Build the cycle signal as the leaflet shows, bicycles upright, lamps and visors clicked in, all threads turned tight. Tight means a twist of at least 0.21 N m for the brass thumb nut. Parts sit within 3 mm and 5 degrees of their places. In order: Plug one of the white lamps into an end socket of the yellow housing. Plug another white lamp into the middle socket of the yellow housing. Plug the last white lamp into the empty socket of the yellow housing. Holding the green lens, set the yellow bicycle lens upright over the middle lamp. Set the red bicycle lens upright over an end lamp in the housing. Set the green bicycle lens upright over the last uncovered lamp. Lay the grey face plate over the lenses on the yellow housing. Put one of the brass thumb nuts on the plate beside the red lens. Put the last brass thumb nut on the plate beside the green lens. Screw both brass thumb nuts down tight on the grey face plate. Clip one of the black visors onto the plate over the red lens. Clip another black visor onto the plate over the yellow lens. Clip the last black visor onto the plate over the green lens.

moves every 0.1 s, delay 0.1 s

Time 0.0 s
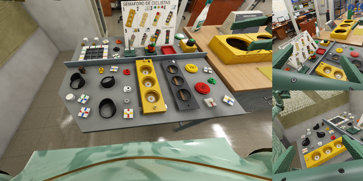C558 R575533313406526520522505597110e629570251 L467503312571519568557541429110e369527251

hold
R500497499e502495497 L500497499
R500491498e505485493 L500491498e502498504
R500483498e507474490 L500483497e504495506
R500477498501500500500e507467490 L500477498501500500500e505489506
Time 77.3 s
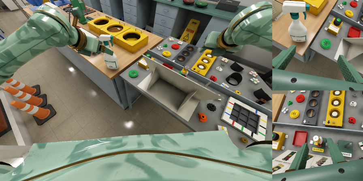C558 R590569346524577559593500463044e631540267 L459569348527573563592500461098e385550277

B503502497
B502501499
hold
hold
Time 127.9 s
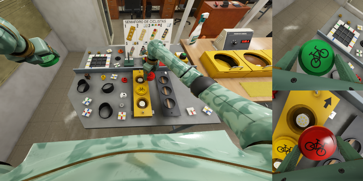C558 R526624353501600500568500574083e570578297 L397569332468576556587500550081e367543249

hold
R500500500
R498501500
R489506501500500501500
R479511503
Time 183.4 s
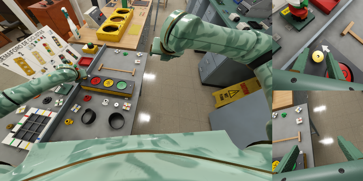C558 R533571341509577563598503483090e599542301 L403624352480578559594498534046e377565257

L460503461496484498500
L458505458496483498500
L458504457496483499500
L457504457497483499500
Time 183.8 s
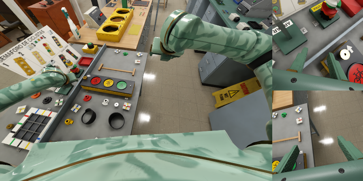C558 R533571341509577563598503483090e599542301 L387625336470582549583497555046e370559246

L457504457497482500500
L458504457498482500500
L458504458498482501500
L458504458498483501500
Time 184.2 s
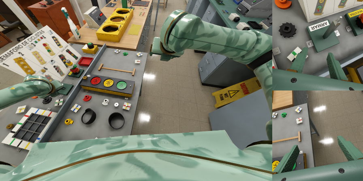C558 R533571341509577563598503483090e599542301 L369626318460584537567499574046e365550235

L458503457499483502500
L457503457500483503500
L458503457500483503500
L458503458500483504500
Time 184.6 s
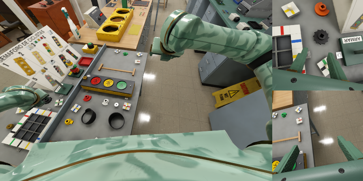C558 R533571341509577563598503483090e599542301 L351628300449582525546501589046e363542226

L459503458501483504500
L459503458502483505500
L459502459502484505500
L462502461502485505500
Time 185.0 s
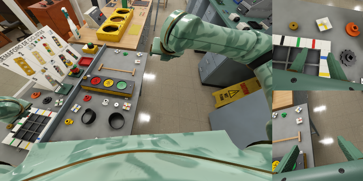C558 R533571341509577563598503483090e599542301 L334629282440579514523501597046e363536222

L470501468502488504500
L479500478501491503500
L489500488
L497500496500499501500
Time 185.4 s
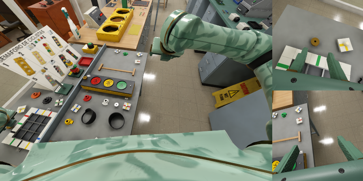C558 R533571341509577563598503483090e599542301 L322630270434575505507499600046e363533220

hold
hold
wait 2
L500500501
hold
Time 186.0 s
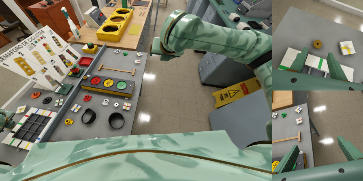C558 R533571341509577563598503483090e599542301 L322630270434575505507500600046e363534220

hold
hold
L493507501
L486514503
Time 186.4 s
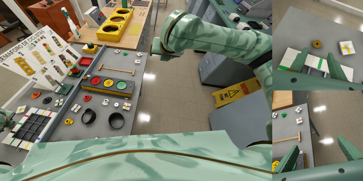C558 R533571341509577563598503483090e599542301 L320631270434575505507499600046e363535221

L483518503
L483517503
L485516501
L486515501
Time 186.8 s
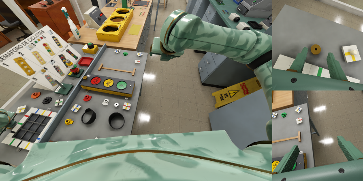C558 R533571341509577563598503483090e599542301 L313639271434575505507500600046e363542224

L488514501
L490512501
L493506500
hold
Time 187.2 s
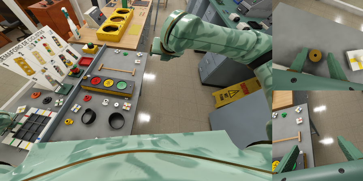C558 R533571341509577563598503483090e599542301 L309644272434575505507500600046e364547226

hold
hold
L500500500500500500460
L500500500500500500460
L501500500500500500460
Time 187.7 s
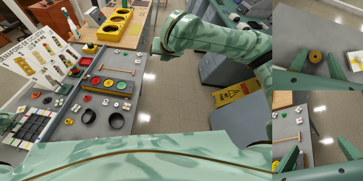C558 R533571341509577563598503483090e599542301 L309644272434575505507500600027e364547226

hold
hold
hold
L504488501500501500500
L511478503499503499500
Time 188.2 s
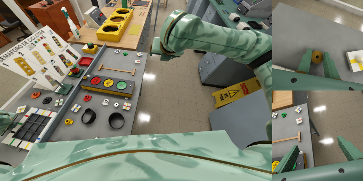C558 R533571341509577563598503483090e599542301 L309643272434575505508500600026e363545225

L527476508497507496500
L543481513496511494500
L551483516495514493500
L553484517496515493500
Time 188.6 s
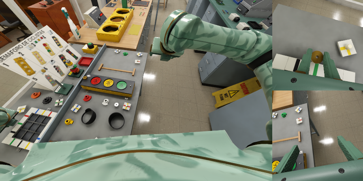C558 R533571341509577563598503483090e599542301 L322634276439579510520503598026e363536222

L553485517496515494500
L554485517496516494500
L554487517497516494500
L555489518498516494500
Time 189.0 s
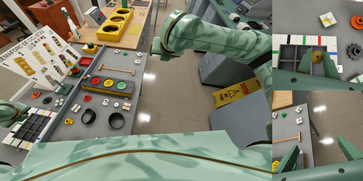C558 R533571341509577563598503483090e599542301 L345628283449585517542506591026e363533221

L556491518498517495500
L556492518498517495500
L556493518499517495500
L556495518499516496500
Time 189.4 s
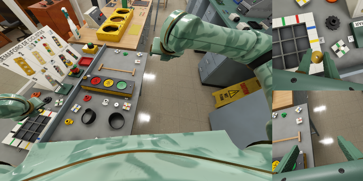C558 R533571341509577563598503483090e599542301 L368624291461588526562505578026e363536223

L556496518500516496500
L556496518500517496500
L556496518501517497500e504524521
L556497518502517497500
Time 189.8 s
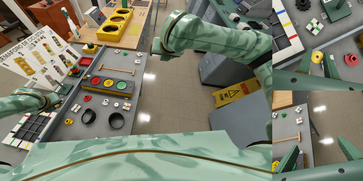C558 R533571341509577563598503483090e599542301 L392622299473590533580501561026e364547230

L556498518502517498500
L556499517502517498500
L556498518503516498500
L556499518504516498500
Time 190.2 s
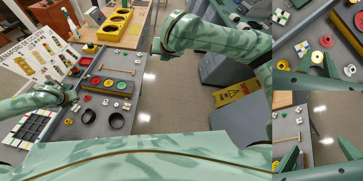C558 R533571341509577563598503483090e599542301 L415622307485590541592498539026e369559242

L556499517504516499500
L556499517505517499500
L556499517505517499500
L555499517506516499500
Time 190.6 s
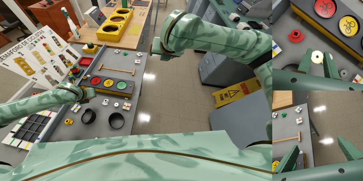C558 R533571341509577563598503483090e599542301 L439621314497587549599495516026e379571255

L556499518506516500500
L556499517507515500500
L556498517507515500500
L555498517508515501500
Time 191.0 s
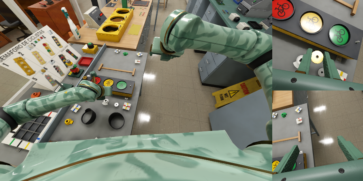C558 R533571341509577563598503483090e599542301 L463621322508583556600495493026e393580267

L553499516508515501500
L550499515508514501500
L540499512506511501500
L528498509505507500500
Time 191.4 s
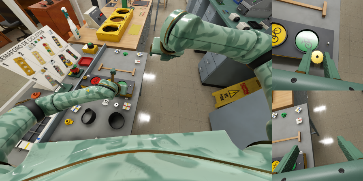C558 R533571341509577563598503483090e599542301 L485621329519577561596499472026e406583275

L514499505503504500500
L504500501
hold
hold
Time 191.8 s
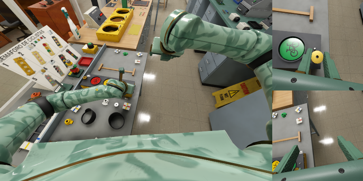C558 R533571341509577563598503483090e599542301 L490620331521575563594501467026e409583277

hold
hold
hold
L499500499
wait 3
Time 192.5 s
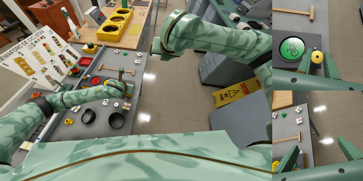C558 R533571341509577563598503483090e599542301 L490621331521575563594501467026e408583276

L503503509
L505507519
L504510519
L503511513
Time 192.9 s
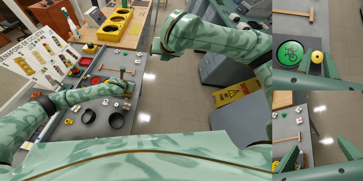C558 R533571341509577563598503483090e599542301 L491624337521575563594501467026e411583278

L501507506
hold
hold
hold
L500503499
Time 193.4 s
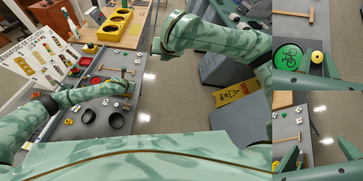C558 R533571341509577563598503483090e599542301 L491625338521575563594501467026e412583278

L500507499
L500509499
L499510500
L499511500
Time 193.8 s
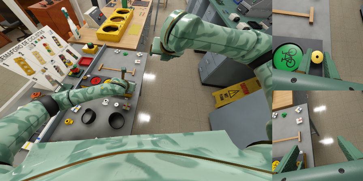C558 R533570341509577563598503483090e599542301 L492626339522574564594501467026e412584278

hold
hold
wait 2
L499508500
L500506500
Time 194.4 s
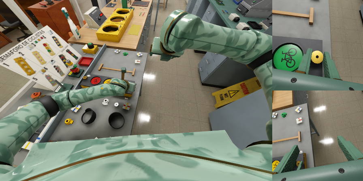C558 R533571341509577563598503483090e599542301 L491626339522573564594501467026e412584278

L500504500
L499503499
hold
L498502499
L498502500
L499502500
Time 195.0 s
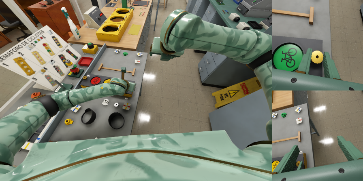C558 R533571341509577563598503483090e599542301 L491626338522574563594500467026e411583278

L500502501
hold
L500502500
L501502500
L502502500
L502502499
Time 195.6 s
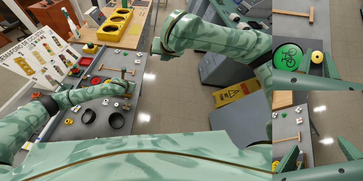C558 R533570341509577563598503483090e599542301 L492626338521575563594501467026e412584278

L501502498500501500500
L500502497
L500502497
L499502497
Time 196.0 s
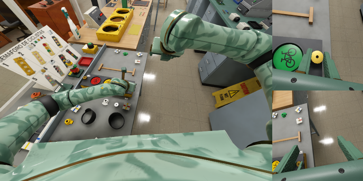C558 R533571341509577563598503483090e599542301 L492626338522574564594501467026e412584278

L498502497
L497502499
L497502501
L496503501
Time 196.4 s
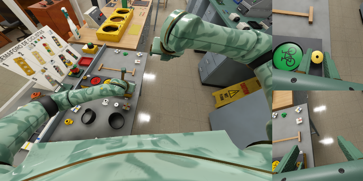C558 R533571341509577563598503483090e599542301 L491626338522574563594500466026e411584278

L496502502
L497502503
L499502504
L500502503
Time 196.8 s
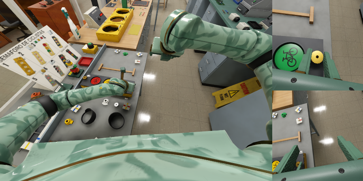C558 R533571341509577563598503483090e599542301 L491626338522574563594501466026e411583278

L501502502
L502502502
L503502501
L500500501
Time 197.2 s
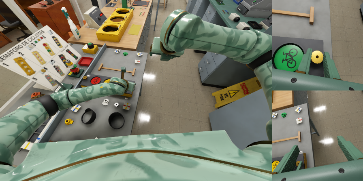C558 R533571341509577563598503483090e599542301 L491627339522575563594501466026e412583278

L499500500
L499501500499500500500
L500502500498500500500
L500502500
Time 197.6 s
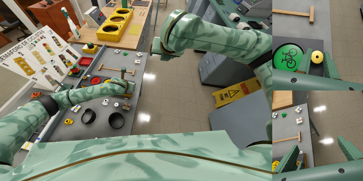C558 R533571341509577563598503483090e599542301 L491627339522575562594500466026e412583279

L500503499499500500500
L500503499498500500500
L500502499
L500502499499500500500
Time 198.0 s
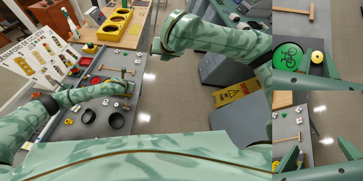C558 R533571341509577563598503483090e599542301 L491629339522577560594500466026e412583279

L500502499499500500500
L500503499498500500500
L500504499
L500504499498500499500
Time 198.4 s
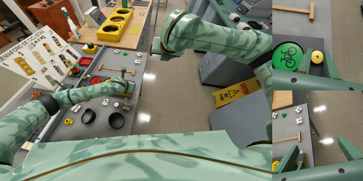C558 R533571341509577563598503483090e599542301 L491629339522577559594499466026e412583279

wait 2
L500503499
L500503499499500501500
L500500500500500500500
hold
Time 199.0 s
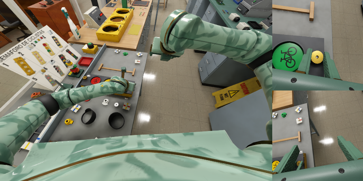C558 R533571341509577563598503483090e599542301 L491629339522578559594499466026e412583279

hold
hold
hold
L500500500500500500512
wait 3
